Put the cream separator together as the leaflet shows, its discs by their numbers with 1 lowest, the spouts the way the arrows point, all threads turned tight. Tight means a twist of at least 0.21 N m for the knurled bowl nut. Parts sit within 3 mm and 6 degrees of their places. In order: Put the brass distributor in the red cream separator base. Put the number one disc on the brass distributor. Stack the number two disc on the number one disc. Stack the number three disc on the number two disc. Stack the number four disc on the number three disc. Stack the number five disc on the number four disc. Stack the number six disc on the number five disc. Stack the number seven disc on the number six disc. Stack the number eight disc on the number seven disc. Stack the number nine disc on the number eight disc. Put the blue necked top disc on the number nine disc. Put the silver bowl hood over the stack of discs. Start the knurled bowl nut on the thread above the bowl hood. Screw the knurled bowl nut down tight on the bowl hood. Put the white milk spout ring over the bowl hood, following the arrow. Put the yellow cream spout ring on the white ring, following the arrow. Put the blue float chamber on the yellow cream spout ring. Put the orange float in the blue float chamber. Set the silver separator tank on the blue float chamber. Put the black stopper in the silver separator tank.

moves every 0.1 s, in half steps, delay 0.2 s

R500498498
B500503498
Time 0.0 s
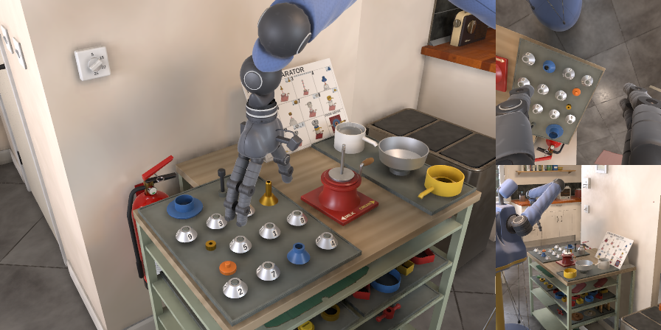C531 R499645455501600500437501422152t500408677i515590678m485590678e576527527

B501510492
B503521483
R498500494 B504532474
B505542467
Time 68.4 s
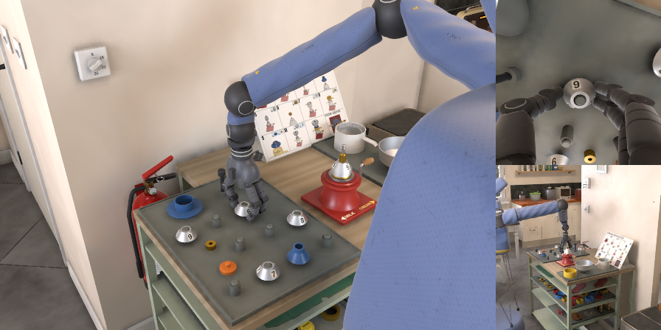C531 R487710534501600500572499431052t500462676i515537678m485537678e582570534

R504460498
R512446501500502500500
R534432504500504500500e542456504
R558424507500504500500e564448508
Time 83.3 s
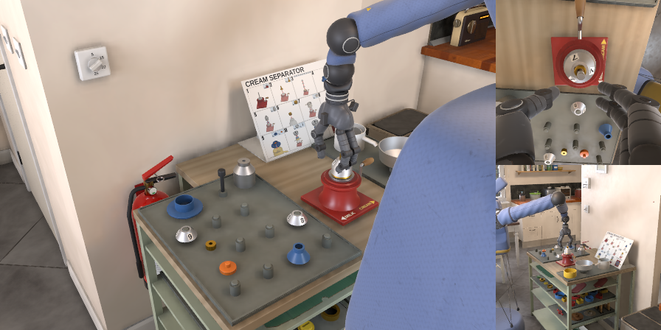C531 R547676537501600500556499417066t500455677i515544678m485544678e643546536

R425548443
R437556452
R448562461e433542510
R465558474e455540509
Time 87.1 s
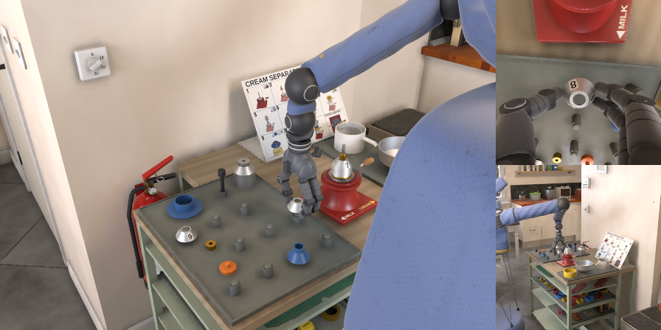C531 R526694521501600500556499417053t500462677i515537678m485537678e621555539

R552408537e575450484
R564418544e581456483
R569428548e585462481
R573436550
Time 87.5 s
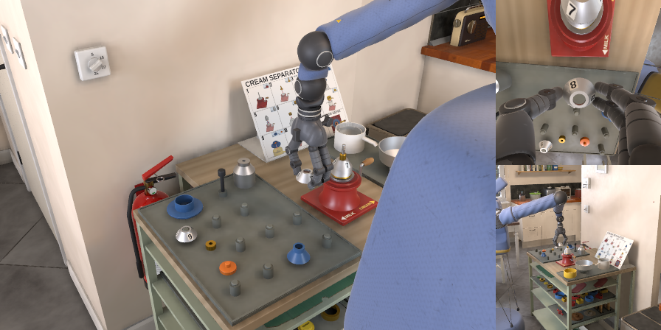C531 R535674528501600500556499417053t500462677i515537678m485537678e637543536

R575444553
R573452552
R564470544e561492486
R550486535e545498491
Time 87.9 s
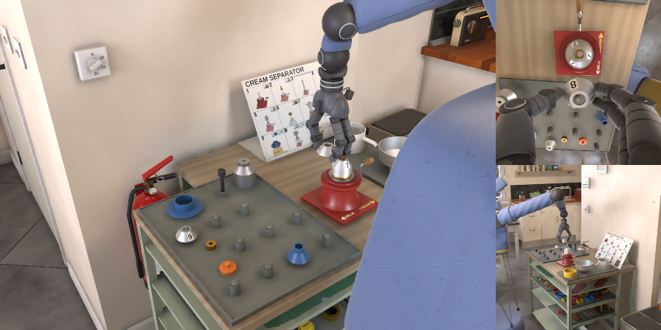C531 R551661539500600499556499417053t500462677i515537678m485537678e655538532

R529502520e522506497
R512512509
R502510500
hold
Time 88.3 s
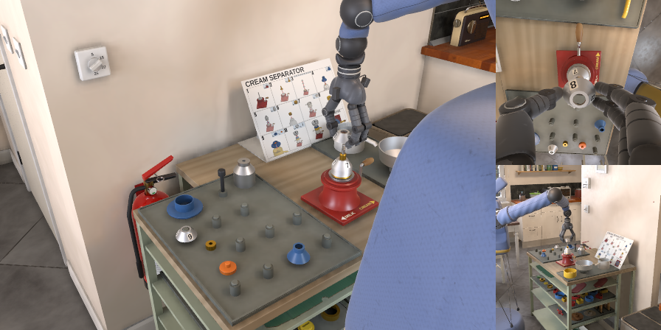C531 R560659546501600499556499417053t500462677i515537678m485537678e661538530

hold
hold
R498508496
R498520496
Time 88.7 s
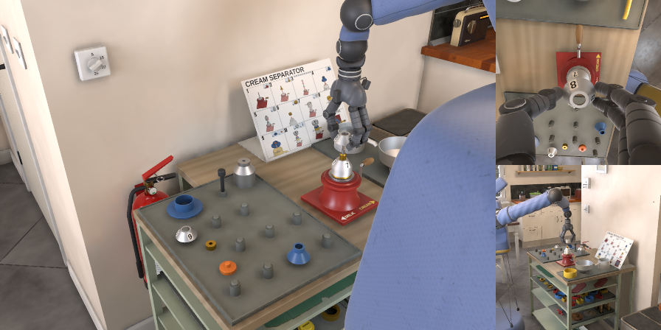C531 R560660546501600499556499417053t500462677i515537678m485537678e661538530

R498540496
R498554498
R498558498e493534516
R500550498
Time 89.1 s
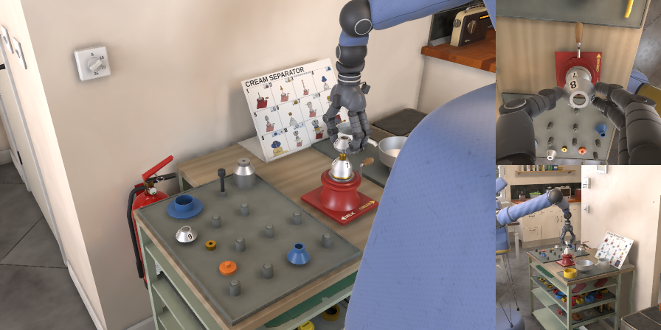C531 R560667546501600499556499417053t500462677i515537678m485537678e660543533

R500536498
R500524496
R498514498
R498510498t500504499i500497500m500497500
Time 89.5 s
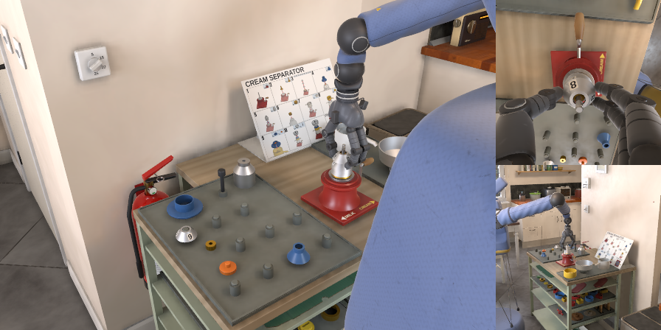C531 R560677546501600499556498417053t500462677i515537678m485537678e658547535

R498506498t500501500i500499500m500499500
Rt500499500i500501500m500501500
Rt500498500i500502500m500502500
Rt500497500i500504500m500504500
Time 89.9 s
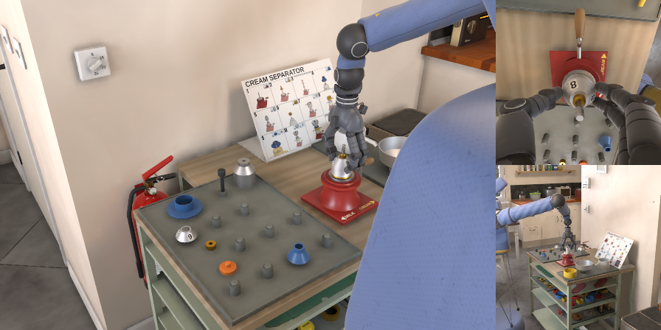C531 R560680546501600499556499417054t500461677i515538678m485538678e658549535

Rt500497500
Rt500497500
hold
hold
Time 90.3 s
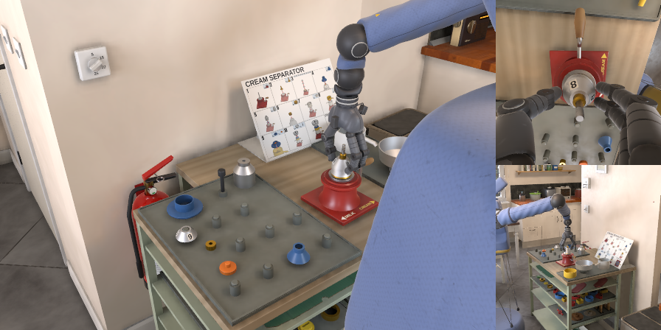C531 R560680546501600499556499417062t500457677i515542678m485541678e658549535

hold
R500484496
R498468496
R490446493e501472490
R479436489t500498500i500502500m500503500e491466489
R447452479500502500500e458478500
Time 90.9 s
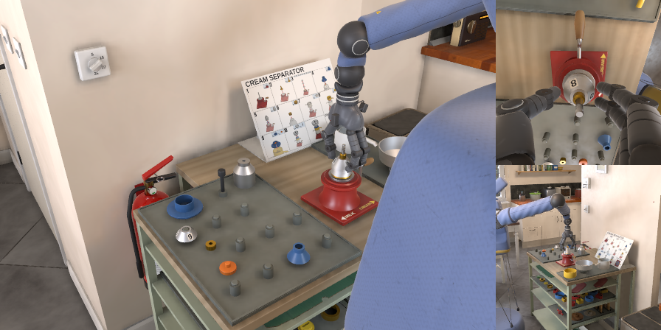C531 R560676546501600499556499417062t500457677i515542678m485541678e659546534

R416486469i500502500m500502500e423494511
R398512466500502500500e401508516
R396524464500502500500e401518516
R400528462500504500500e401524514
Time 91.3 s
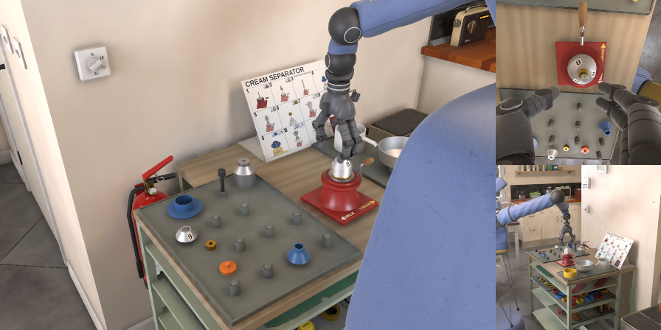C531 R547668542501600499556499417066t500455677i515543678m485544678e644542535

R400526462e401524510
R402528462e401528508
R400528462502502502500e402530504
R400528462502504502500e402532500
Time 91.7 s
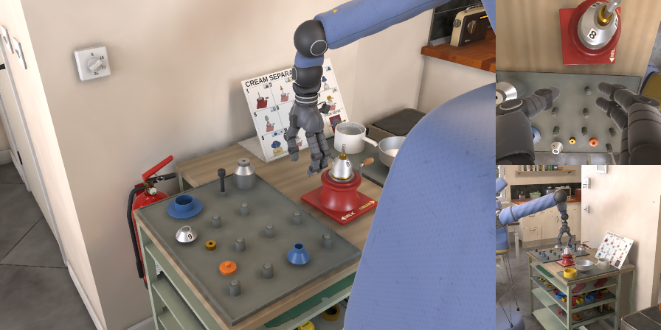C531 R526675534502600499554498416066t500455677i515544678m485544678e622547537

R400528462e402534496
R400528464500502502500e400530490
R400528464500504502500
R400528464
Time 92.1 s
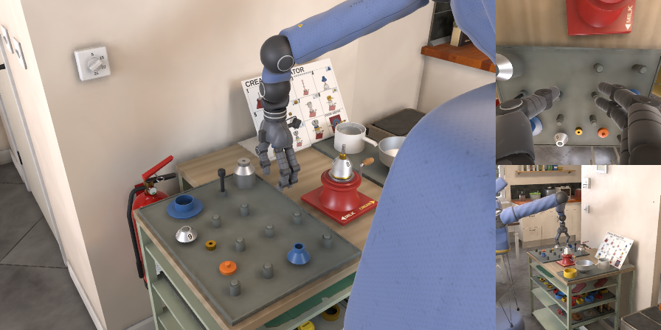C531 R505681527501600500552499415066t500455677i515544678m485544678e601552535

R400528464502502500500
R400528462502502500500
R400528462502504502500e406534470
R400528462e408534466
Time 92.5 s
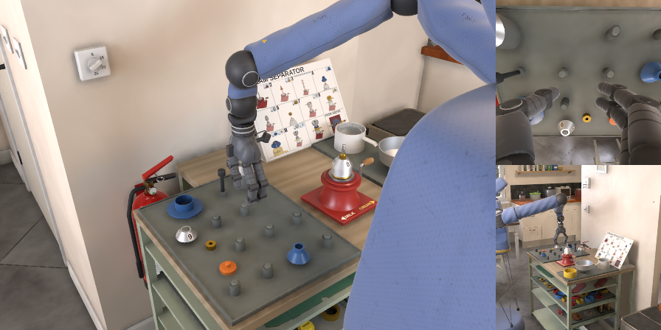C531 R484688519502600499550499414066t500455677i515544678m485544678e579559530

R402528464500502502500e408536462
R406526466
R414526469502502502500
R428520472502502502500
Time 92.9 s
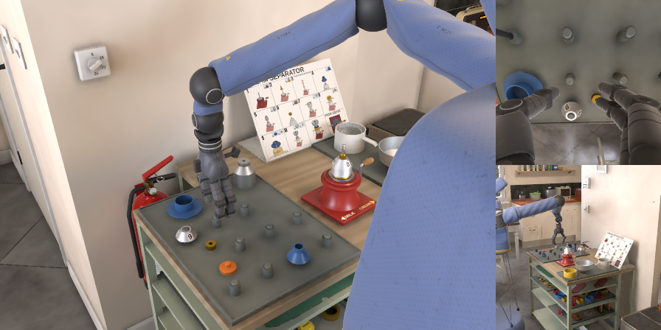C531 R463694512502600499548498413066t500455677i515544678m485544678e560566522

R445514479
R463508486502502502500
R479504491
R490500493
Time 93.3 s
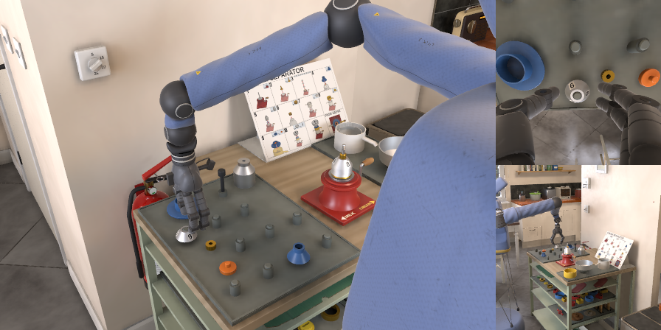C531 R449699507501600499547499412066t500455677i515544678m485544678e548571515

R498498498500500500500
R500498500
hold
R500500498
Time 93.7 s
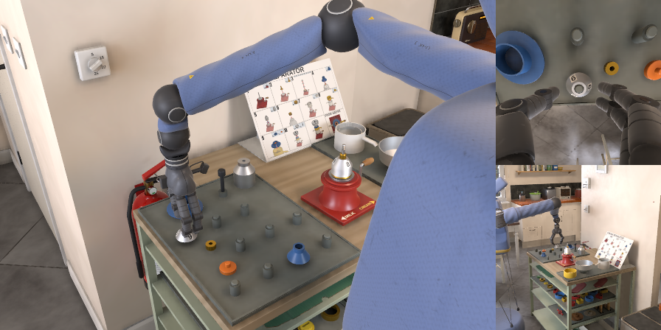C531 R447699506501600500547499412066t500455677i515544678m485544678e547571514

R502508500t500504500i500497500m500498500
R502522502t500502500i500498500
R500536500t500503500i500497500m500498500
R500544498t500501500i500499500
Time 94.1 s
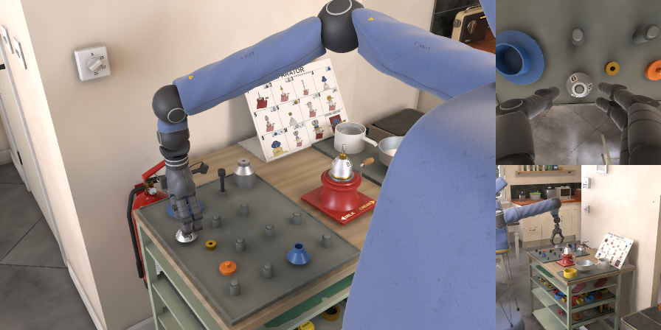C531 R447701506501600500547499412064t500457677i515543678m485543678e547573515

R500536498t500500499
R502522500t500499500
R502508498
hold
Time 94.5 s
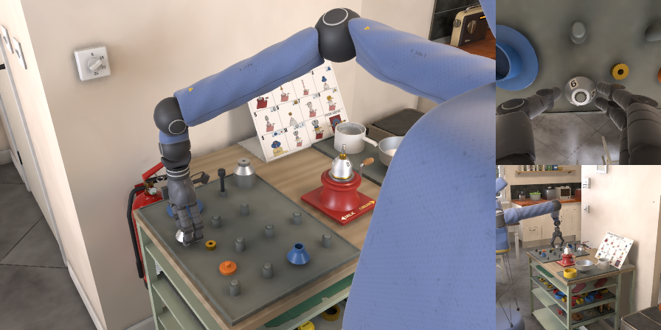C531 R447709507501600500547499412061t500458676i515541678m485542678e545579515

R500498498
Rt500504500i500496500m500496500
Rt500505500i500495500m500495500
Rt500505500i500495500m500495500
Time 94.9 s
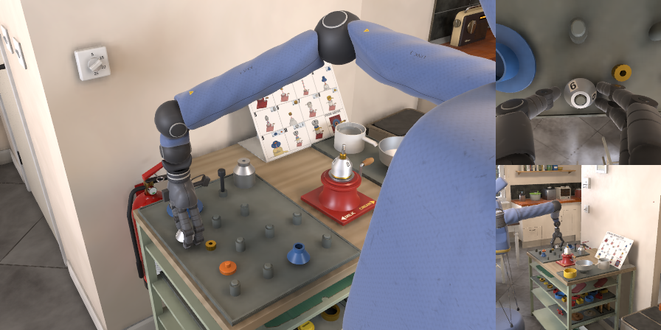C531 R447710507501600500547499412061t500458677i515541678m485541678e546579515

Rt500505500i500495500m500495500
Rt500501500i500495500m500500501
Rt500502500i500498500m500499500
Rt500505499i500496499m500496499
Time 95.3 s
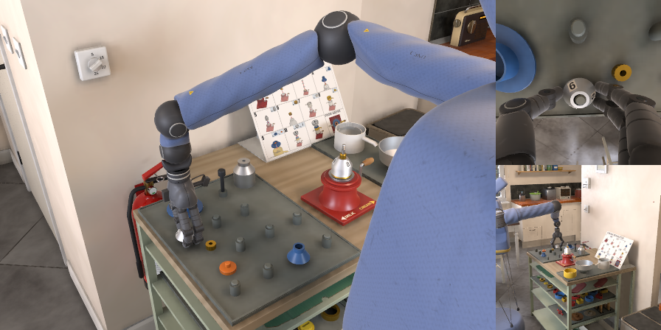C531 R447710507501600500547499412054t500461677i515537678m485538678e546579515

hold
Rt500506499i500495499m500495499
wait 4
R502498500
hold
hold
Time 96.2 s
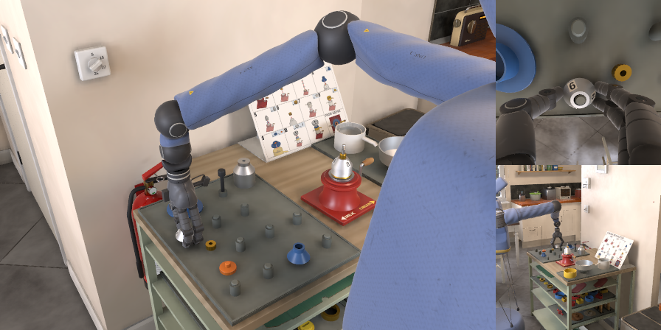C531 R447710507501600500547499412052t500462677i515537678m485537678e546579515

hold
R500490498
R502478498e500486498
R506456500e508468500
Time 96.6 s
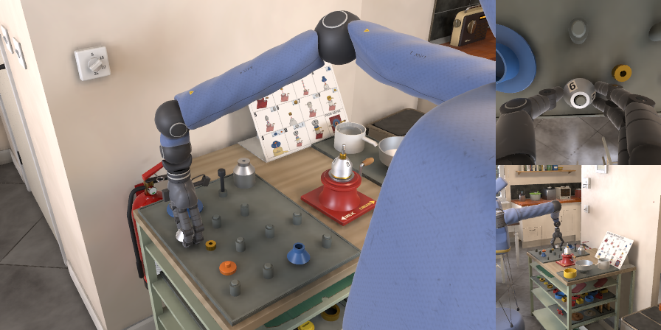C531 R447710507501600500547499412052t500462677i515537678m485537678e546579515

R516438503
R539424510500498500500
R563420520
R583426527500498500500
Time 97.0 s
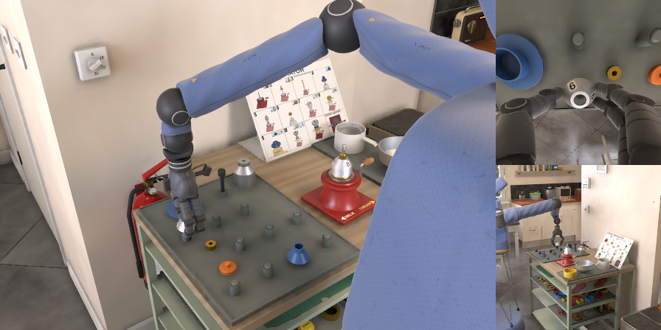C531 R451698508501600500547500412052t500462677i515537678m485537678e551569517

R594440530
R600454532498498498500e594460540
R602460534498496498500e594464536
R602464532e598468534
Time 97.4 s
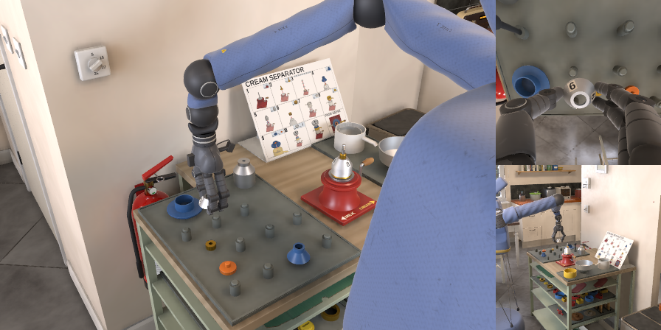C531 R470685515500600501549500413052t500462677i515537678m485537678e570558526

R602464532e598472530
R602466532498498498500e599476526
R604464534500496498500e601472520
R604464534500496498500e601474516
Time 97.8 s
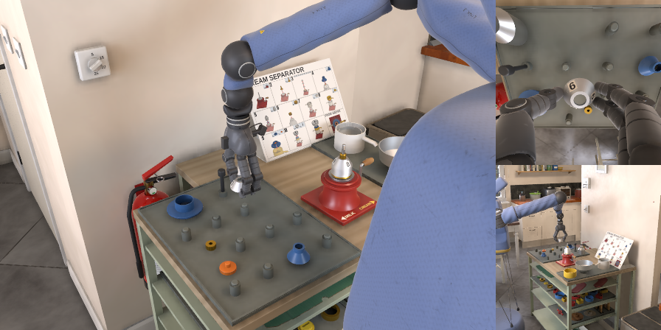C531 R489679521500600500550500413052t500462677i515537678m485537678e586553531

R602464534e601476512
R602466534498498498500e602478508
R604466534e602478504
R602464532500496498500
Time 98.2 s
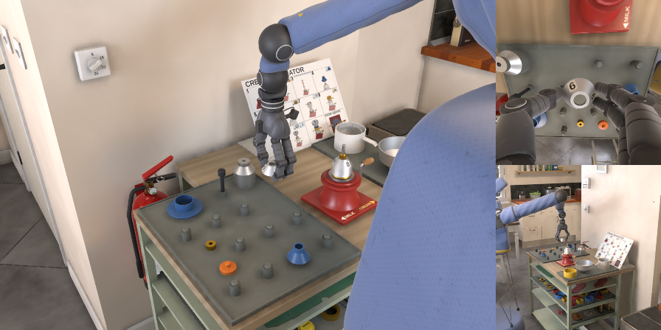C531 R514671530500600500552500415052t500462677i515537678m485537678e615545535

R602464532
R602464534500498498500
R602464534500498498500e601484488
R598466532500496498500e595482484
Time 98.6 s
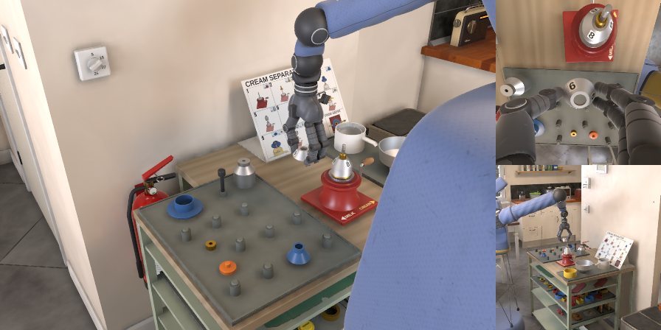C531 R536664538500600500554500416052t500462677i515537678m485537678e638541535

R592470530e589488481
R579482525500498498500e575500486
R561494520e557506491
R535506512
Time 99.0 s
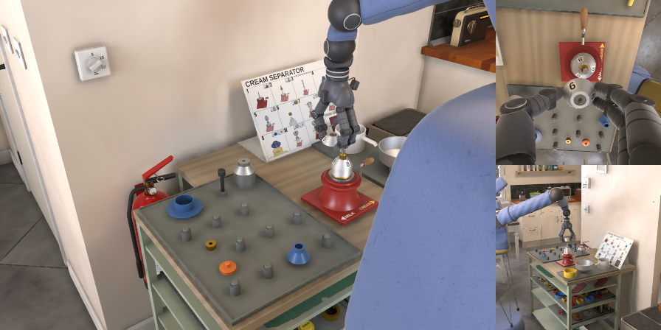C531 R555659545500600500556500417052t500462677i515537678m485537678e657538531

R516514503
R504510498
hold
hold
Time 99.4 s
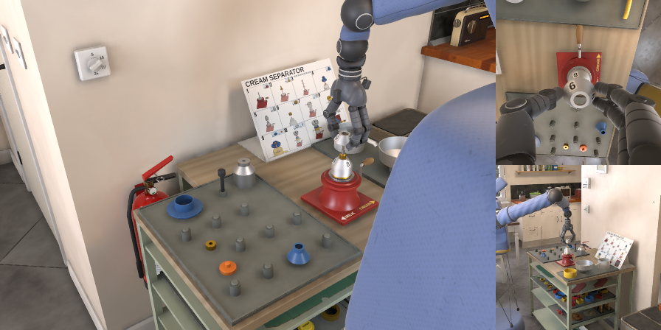C531 R561661547501600500556499417052t500462677i515537678m485537678e662540531

hold
hold
hold
R496496496
R496496496
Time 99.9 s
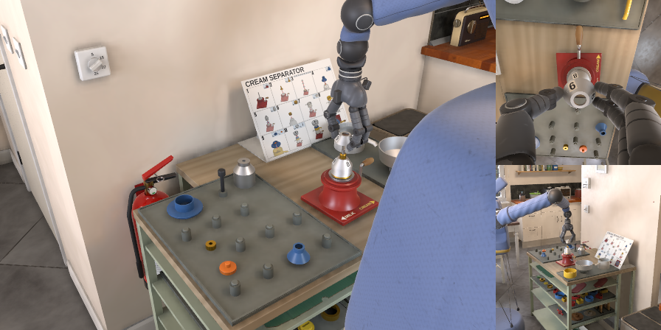C531 R561661547501600500556499417052t500462677i515537678m485537678e662539531

hold
hold
R498510498
R498528498
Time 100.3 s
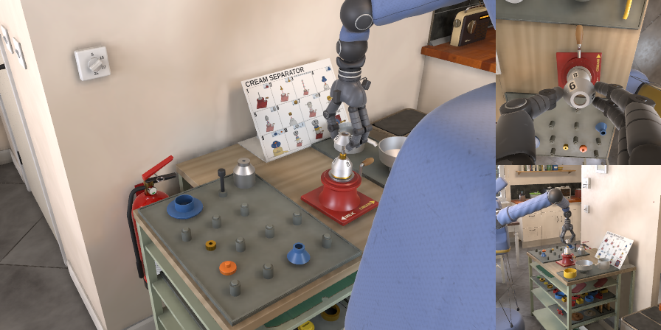C531 R560661547501600500556499417052t500462677i515537678m485537678e661539531

R498550498
R498562498e491538517
R498558498e491536515
R498544498e495528512
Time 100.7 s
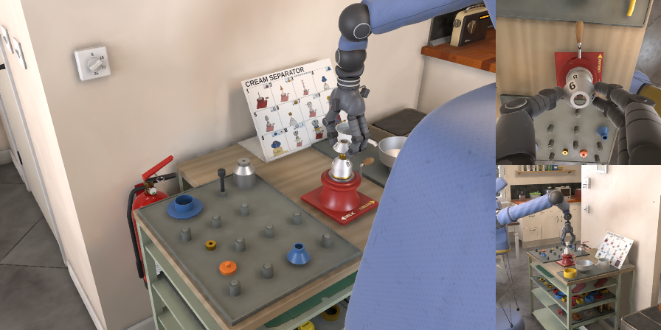C531 R560670547501600500556499417052t500462677i515537678m485537678e660545533

R500530496
R500518496t500504499i500497499m500497499
Rt500501500i500499500m500499500
R498500498t500499500i500501500m500501500
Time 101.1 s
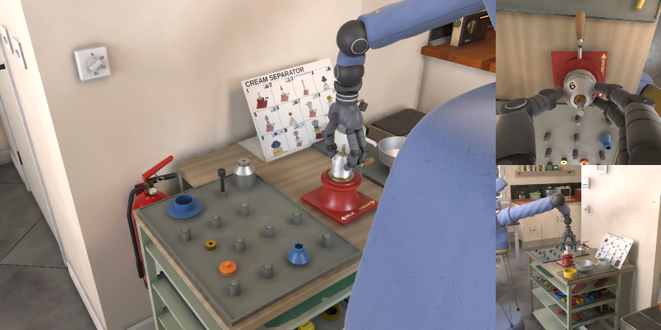C531 R560678547501600500556499417052t500462677i515537678m485537678e658549535

Rt500498500i500502500m500502500
Rt500497500i500504500m500504500
Rt500496500i500504500m500504500
Rt500496500
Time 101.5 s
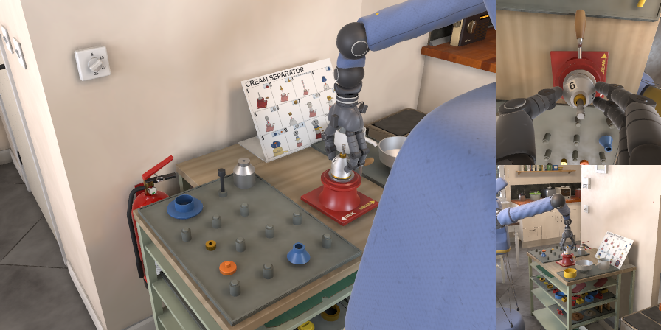C531 R560679547501600500556499417057t500460677i515539678m485539678e658549535

hold
Rt500499500
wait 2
R500484498
R498468496t500505500i500496500m500496500
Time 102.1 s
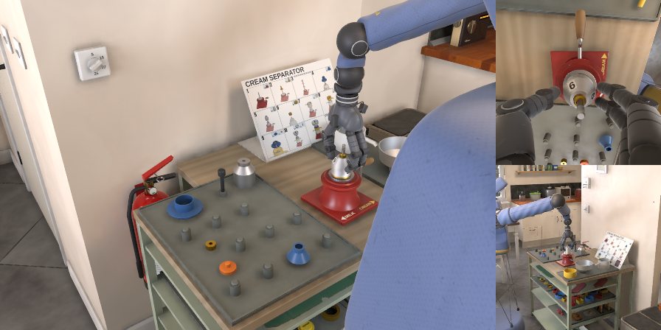C531 R560679547501600500556499417063t500456677i515542678m485542678e658549535

R495446488i500495500m500495500
R487438475t500505500i500495500m500495500
R469462448t500506500i500495500m500495500e476476495
R451500421i500495500m500495500e451494507
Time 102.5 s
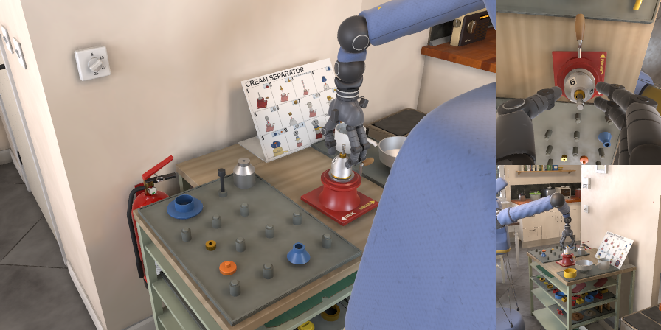C531 R560671545501600500556500417056t500460677i515539678m485539678e660544533

R443526408498500498500t500504499i500496499m500497499e437512516
R443536408t500512497i500491498m500491498e435520518
R445542409498500500500t500501500i500499500m500498500e431526518
R447542409e429528516
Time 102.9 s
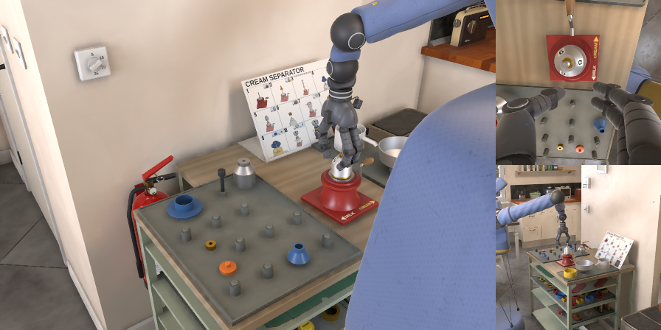C531 R550672530502600500556499417045t500466676i515533678m485533678e647544535

R447542409496500500500m500503501e423530513
R445540409e419532511
R443540408t500499500e417536511
R447540409e415534507
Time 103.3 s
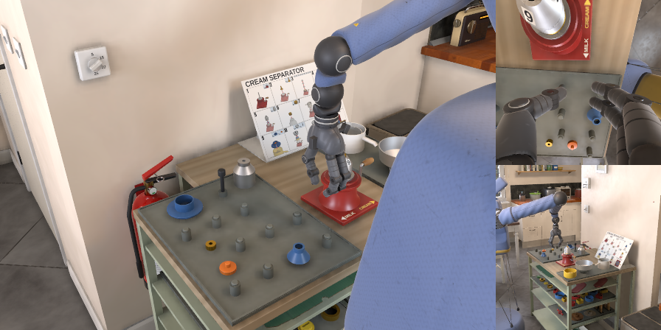C531 R539681511502600498556497417043t500467677i515532678m485532678e629549538

R449540413498500500500e414534503
R453536419
R460530432
R469524446498498500500
